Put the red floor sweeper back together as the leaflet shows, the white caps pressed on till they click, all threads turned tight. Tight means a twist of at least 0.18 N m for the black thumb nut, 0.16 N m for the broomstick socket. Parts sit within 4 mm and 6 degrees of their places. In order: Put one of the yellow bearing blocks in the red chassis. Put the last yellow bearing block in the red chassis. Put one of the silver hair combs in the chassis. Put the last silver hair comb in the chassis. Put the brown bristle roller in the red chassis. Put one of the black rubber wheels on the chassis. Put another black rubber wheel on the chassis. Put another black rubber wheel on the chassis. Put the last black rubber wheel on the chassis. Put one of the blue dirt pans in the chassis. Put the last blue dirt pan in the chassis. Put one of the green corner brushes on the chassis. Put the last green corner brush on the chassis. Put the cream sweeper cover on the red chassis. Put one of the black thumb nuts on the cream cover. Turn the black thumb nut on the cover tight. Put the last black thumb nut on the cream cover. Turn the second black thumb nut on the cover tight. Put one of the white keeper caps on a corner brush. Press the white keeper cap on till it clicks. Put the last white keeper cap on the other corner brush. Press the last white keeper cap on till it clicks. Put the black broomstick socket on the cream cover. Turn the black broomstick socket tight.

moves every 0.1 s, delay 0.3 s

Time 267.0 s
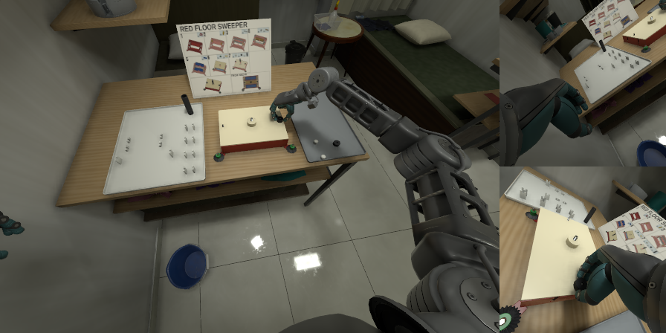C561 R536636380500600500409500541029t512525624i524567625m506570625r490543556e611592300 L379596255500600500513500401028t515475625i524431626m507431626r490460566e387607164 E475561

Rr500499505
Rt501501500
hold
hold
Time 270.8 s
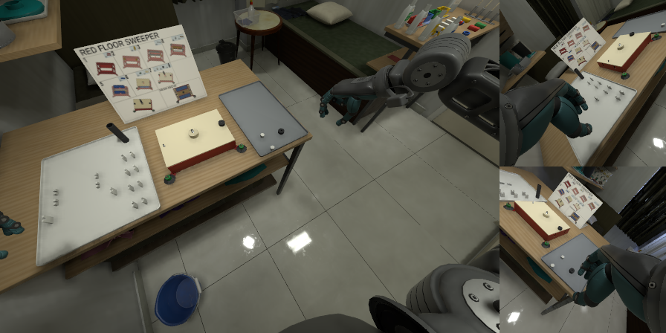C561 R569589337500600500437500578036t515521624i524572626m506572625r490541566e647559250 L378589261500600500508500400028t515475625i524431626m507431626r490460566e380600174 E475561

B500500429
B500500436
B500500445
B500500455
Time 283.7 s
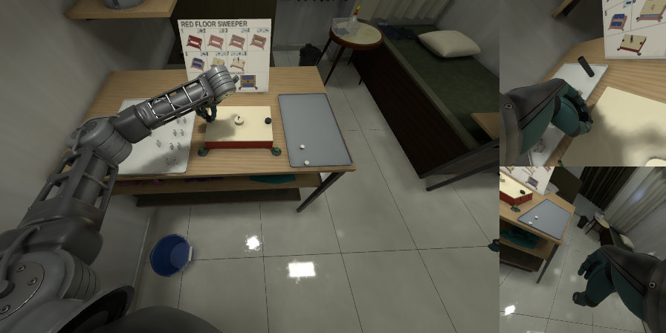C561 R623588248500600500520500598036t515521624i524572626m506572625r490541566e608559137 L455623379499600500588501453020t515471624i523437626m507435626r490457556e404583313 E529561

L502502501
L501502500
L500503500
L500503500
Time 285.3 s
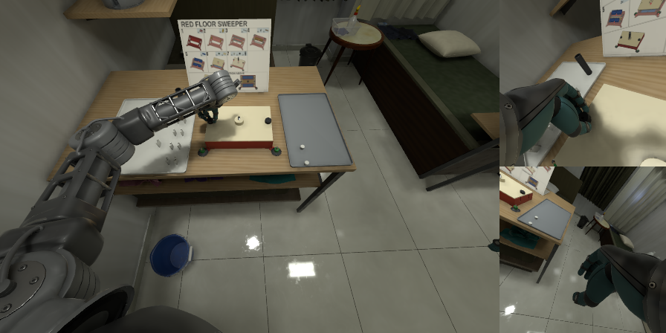C561 R623588248500600500520500598036t515521624i524572626m506572625r490541566e608559137 L455627380499600500589501453019t515472624i524439625m506436625r490457556e405584313 E529561

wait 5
L501500499500524500500
L501500499500547500500t502482495i498506498m500510496
L500500498500559500500t502481495m500512495
L501500498500560500500i498507498
L501500497500560499500i499507498e455484475
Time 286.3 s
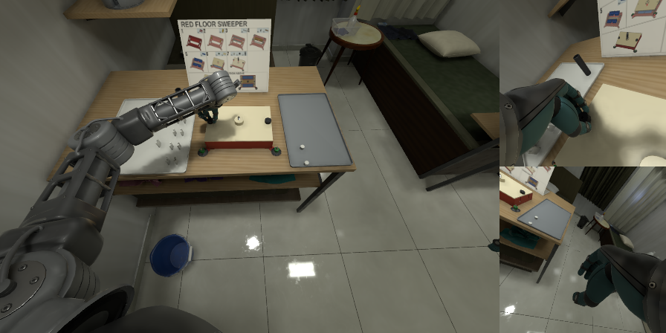C561 R623588249500600500520500598036t515521624i524572626m506572625r490541566e608559137 L456627380499600500577500436019t515471624i524439625m506435625r490457556e397583310 E529561

L500500497500559499500t500483495m500511496
L500500498500553499500t499484495i499507498m500511496
L500500498500547499500t499486496i499506498m500510496
L500500499500543499500t499487496
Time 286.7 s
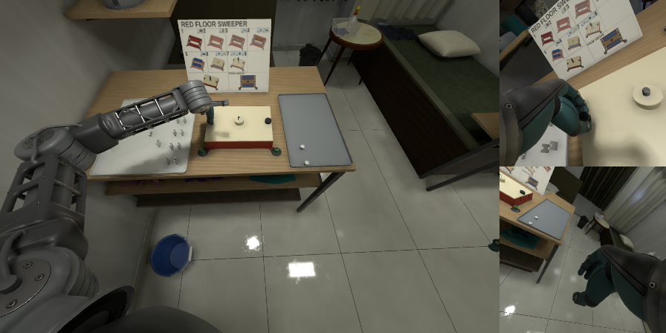C561 R623588248500600500520500598036t515521624i524572626m506572625r490541566e608559137 L456627379499600500493500400019t516470625i524438625m506435625r490457556e379578301 E529561

L499500499500542499500i499505498m500510496
L499500500500541500500t500488497i499504499
L499500500500541500500t500486496i499505499
L499500500500543500500
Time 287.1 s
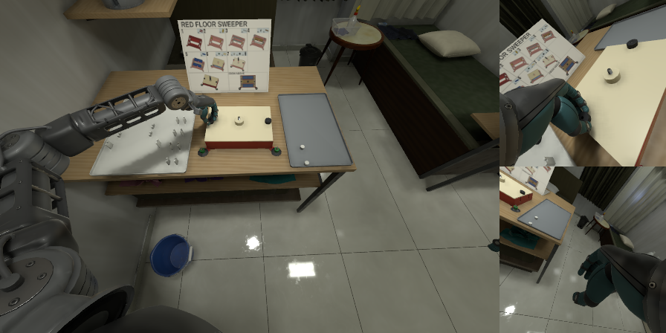C561 R623588248500600500520500598036t515521624i524572626m506572625r490541566e608559137 L456627379500600500440500420019t515471625i524439625m506435625r490457556e375576297 E529561

L499500501500544500500e522507516
L499500501501548500500
L499500501501554501500
L499501502500559501500t498487496
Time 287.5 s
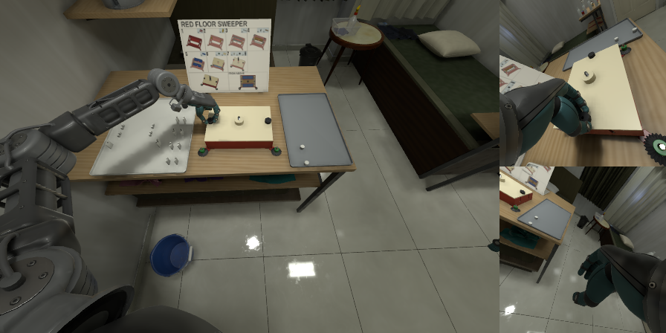C561 R623588248500600500520500598036t515521624i524572626m506572625r490541566e608559137 L455627379500600500405500468019t516471625i524439625m506435625r490457556e380578302 E529561

L499501503500560501500
L499500502500546501500
L500500501500523501500
Lt497485496i498507498
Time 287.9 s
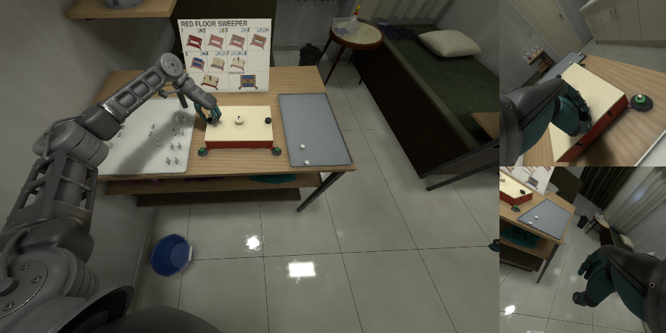C562 R623588248500600500520500598036t515521624i524572626m506572625r490541566e608559137 L455627379501600500410501543019t516471625i524438625m506435625r490457556e402581313 E529561

Lm500510496
L500500501i499506498
Lt499493498i500503499m500505498
Lt501500500i500499500m499500500
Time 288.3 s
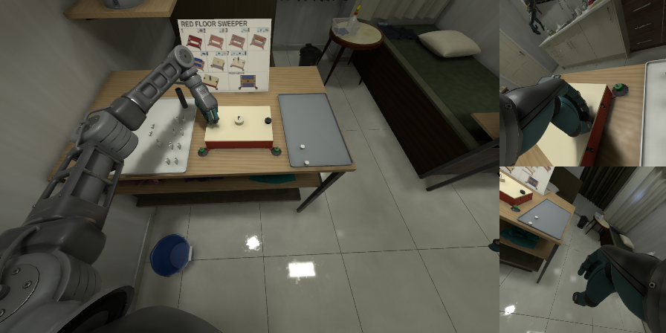C561 R623588248500600500520500598036t515521624i524572626m506572625r490541566e608559137 L455627378501600500427501568019t516471624i524438625m506435625r490457556e409580316 E529561

Lt500502500i500497500m500498500
Lt500504500i500496500m500496500
Lt499506500i500492500m500494500r500501503
Li500492500m500495500r500502506
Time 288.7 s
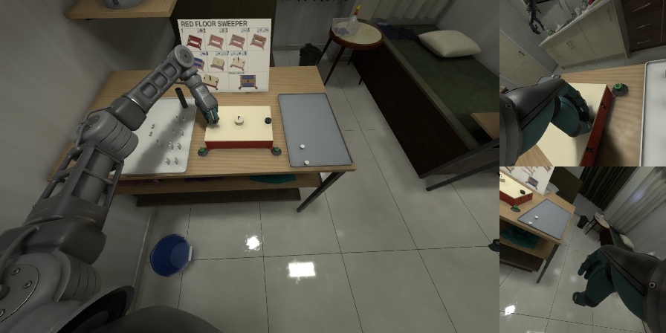C561 R623588248500600500520500598036t515521624i524572626m506572625r490541566e608559137 L455627379501600500427501568022t517472625i524437625m506434625r490457556e409580316 E529561

Lt499502500i500496500m500498500r500503506
Lr500501506
L500500501500486500500r500500504e483500495
L501500501500463500500r500500503
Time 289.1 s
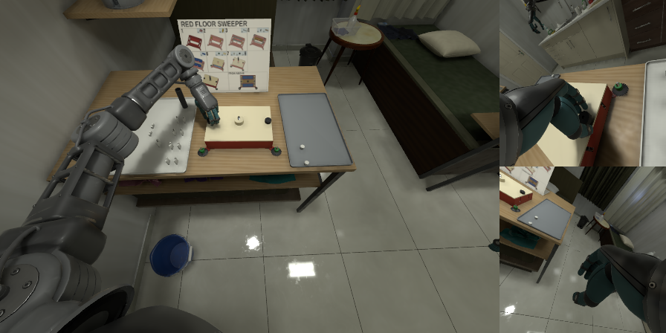C561 R623588248500600500520500598036t515521624i524572626m506572625r490541566e608559137 L455627379500600500427500568034t516478625i524428625m506428625r490460561e409580316 E529561

L499500500500446500500r500500502
L499500498500440500500e437497470
L501499498500443499500
L502499499500449498500
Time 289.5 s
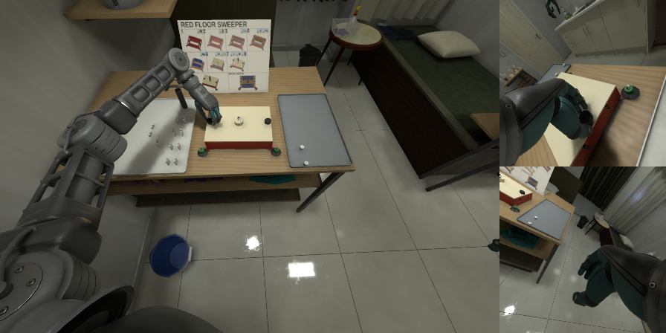C561 R623589248500600500520500598036t515521624i524572626m506572625r490541566e608559137 L454628379499600500402499521034t515478625i524429625m506429625r490460566e395581310 E529561

L501499499500454498500
L501499499500457499500
L501500499500458499500
L501500500500459499500
